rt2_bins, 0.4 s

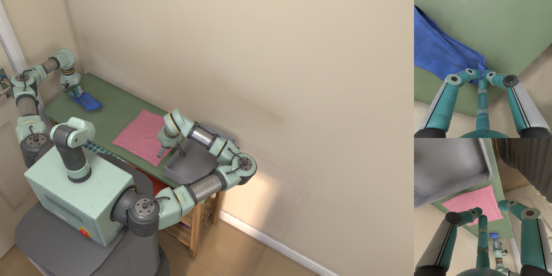R 404 -39 166, 10 29 -95, -62 76 17, 24, tips 0 -10 147, 34 20 147, -9 5 146. L 513 583 17, 0 0 -100, -87 50 0, 3, tips 0 8 147, 9 -6 146, -7 -5 148. Base. Camera -316 -561 1388, 55 26 -79, 51 -86 7

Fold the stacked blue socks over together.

0 128 128 128 128 128 128 213 128 128 128 128 128 128 128 128 128 128 113 158 128 128 125 255 128 128 128 128 128 128 128 128 128 128 128 128
